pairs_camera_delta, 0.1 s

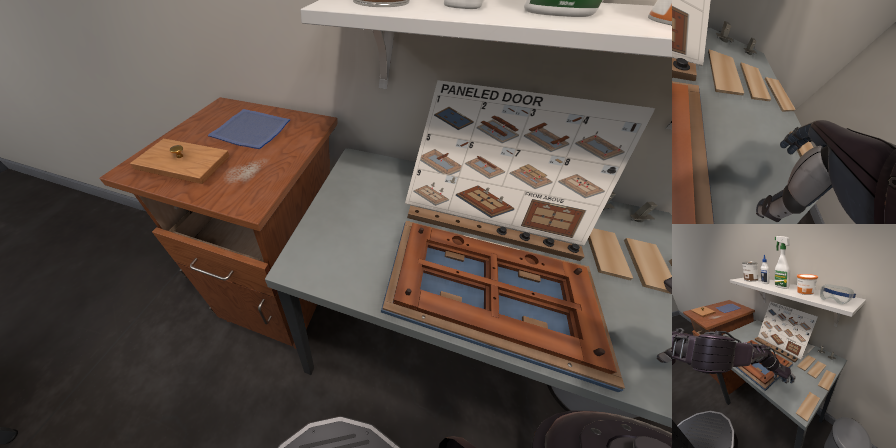R 540 193 424, -1 67 75, 96 -21 20, 66, tips 12 0 104, 20 78 106, 5 79 105, -9 33 55, -18 33 50. Base. Camera 516, 0 -67 -74

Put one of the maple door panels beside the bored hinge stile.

position x=+52 y=+25 z=-22 rotation rx=-0.2 ry=+9.0 rz=+9.7 grip=+1 thumb thumb_x=+0 thumb_y=+0 thumb_z=+0 index index_x=+0 index_y=+0 index_z=+0 middle middle_x=+0 middle_y=+0 middle_z=+0 ring ring_x=+0 ring_y=+1 ring_z=+1 little little_x=+0 little_y=+0 little_z=+0
